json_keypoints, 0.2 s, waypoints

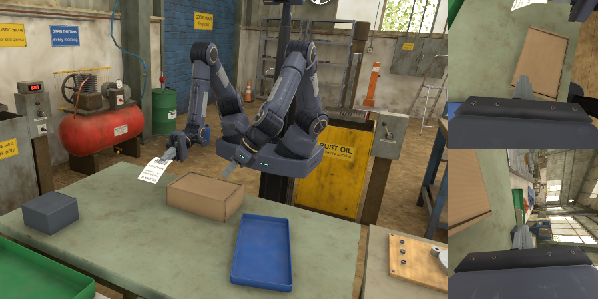R 582 -159 164, 97 12 -23, 23 3 97, 0. L 551 84 168, 18 -53 -83, -95 -32 0, 0. Base. Camera 1407 586 612, -81 -48 -34, -53 85 6
{"right": {"points": [466.4, -172.7, 191.0, 580.1, -158.9, 153.9, 584.7, -158.4, 173.4]}, "left": {"points": [528.9, 147.4, 267.8, 541.2, 80.8, 168.2, 560.1, 87.3, 168.2]}, "base": [0.0, 0.0, 0.000]}

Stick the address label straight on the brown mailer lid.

{"right": {"points": [433.3, -127.1, 187.8, 546.6, -113.3, 149.3, 551.4, -112.7, 168.8]}, "left": {"points": [528.9, 147.3, 267.8, 541.2, 80.7, 168.2, 560.2, 87.2, 168.2]}, "base": [0.1, 0.2, 0.000]}
